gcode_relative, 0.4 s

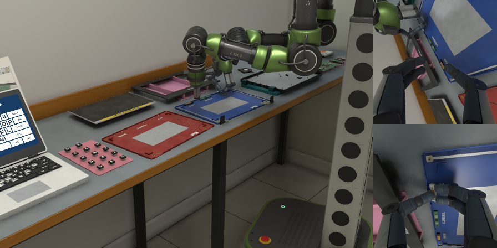R 414 -1 11, 2 1 -100, -94 33 -2, 1, tips 0 -10 129, 12 8 131, -12 8 130. L 419 200 90, 27 -72 -64, -23 60 -77, 36, tips 0 28 145, 12 -26 146, -12 -26 146. Base. Camera -241 1607 605, 42 -82 -39, -89 -45 -1

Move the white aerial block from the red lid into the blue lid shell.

T1 G91 G1 X-20.4 Y13.0 Z-6.4 A-0.4 B1.0 C-0.1 S0.0
T2 G91 G1 X-0.5 Y0.0 Z0.2 A0.0 B0.0 C0.0 S36.7
